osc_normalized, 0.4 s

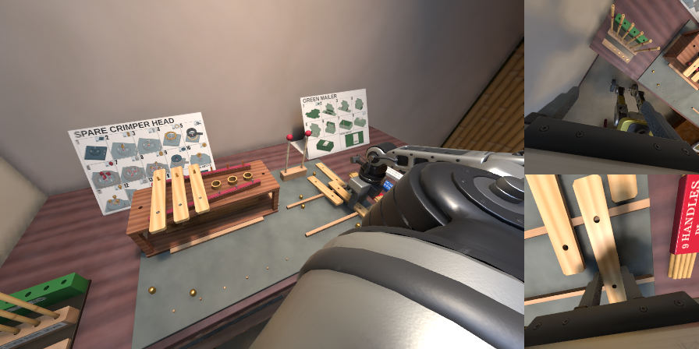R 146 -591 39, 0 0 -100, -38 -92 0, 33. L 371 291 454, 0 0 -100, 0 -100 0, 110. Base. Head -46 40. Camera 99 -61 521, 53 -55 -64, -72 -70 0

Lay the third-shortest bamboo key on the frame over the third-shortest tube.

[0.044, 0.051, 0.118, 0.000, 0.000, 0.000, 0.97, 0.000, 0.000, 0.000, 0.000, 0.000, 0.000, -1.00, 0.000, 0.000, 0.000, 0.000, 0.000]
